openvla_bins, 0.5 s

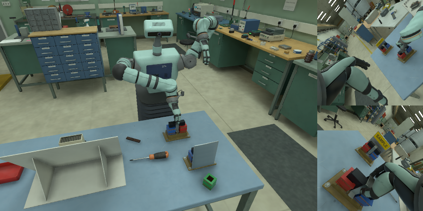R 102 93 1086, 0 84 55, 24 53 -81, 15, tips 14 19 105, 14 57 105, 5 38 53. L 263 -274 1135, 1 84 55, -24 -53 81, 81, tips 13 10 103, 18 -89 104, 3 -90 105. Base. Camera 778, -1 -84 -55

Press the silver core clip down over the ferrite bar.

129 137 134 128 128 128 0 128 128 128 128 128 128 128 128 128 128 128 128 128 128 128 255 128 128 128 128 128 128 128 128 128 128 128 128
